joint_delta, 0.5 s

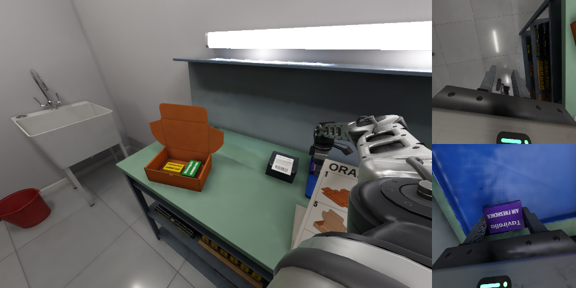R joints 69 80 -112 35 -67 66 -65, 226 -751 883, -17 -9 -98, -30 95 -4, 75. L joints 135 69 -119 135 -87 81 -117, 366 250 1126, 34 0 -94, 0 -100 0, 34. Torso joints 483. Base. Head -37 34. Camera 111 -53 1374, 66 -49 -56, -60 -80 0

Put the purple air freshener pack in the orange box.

R575546517560412543532497 L500501500500500500500500 B500500500
